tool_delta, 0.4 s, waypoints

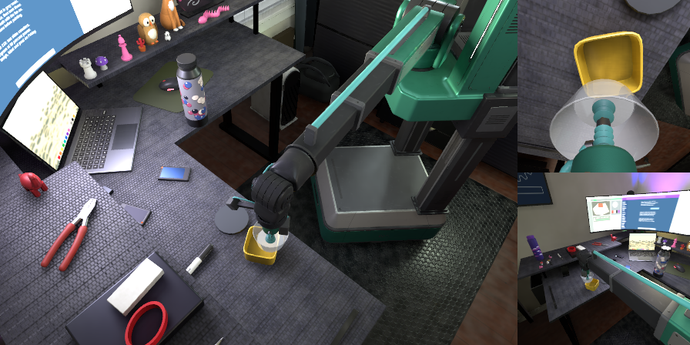R 28 751 409, 1 100 0, 14 0 99, 0. Camera 838, 0 77 63, 100 0 0

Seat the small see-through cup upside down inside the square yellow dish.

R522516529500500500500
